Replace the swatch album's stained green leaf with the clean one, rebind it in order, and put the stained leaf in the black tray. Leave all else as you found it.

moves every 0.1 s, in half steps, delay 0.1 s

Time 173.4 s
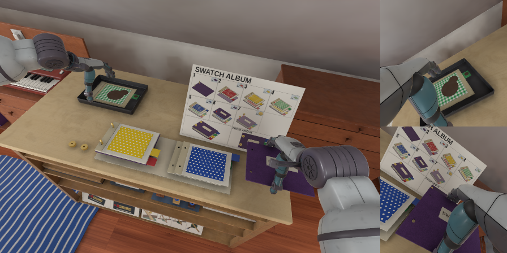C550 R576631322499600500523500597119t522476645i530640647m506636651e570583182 L411637408506600500477501403119t521527644i530357645m506357646e295581331

L493504391498500508500e467498481
L503502392498500508500t500504498i500497498m500497498e482498490
L516504393t500505498i500495497m500495497e496502498
L534502399498502504500t500504498m500496497e517504508
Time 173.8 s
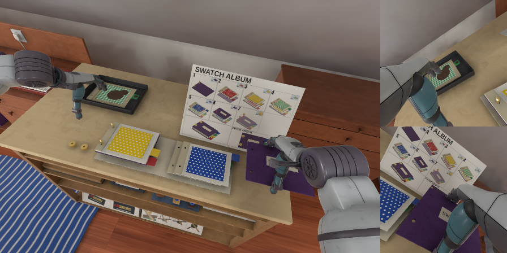C550 R576631322499600500523500597119t522476645i530640647m506636651e570583182 L409637384502600501477501403119t521529643i530356644m506355645e290581328

L556502408
L573502421
L581504433e575516538
L577502445499500503500
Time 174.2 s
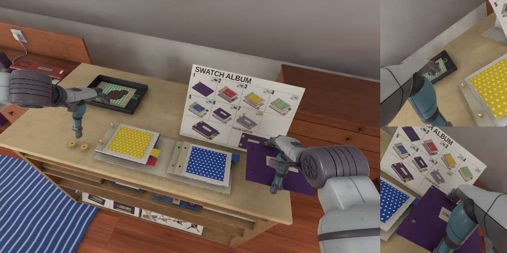C550 R576631322500600500523500597119t522476645i530640647m506636651e570583182 L422637366501600500476501403119t521531642i530353643m506352643e301585334

L557500460
L535500476
L514500489
hold
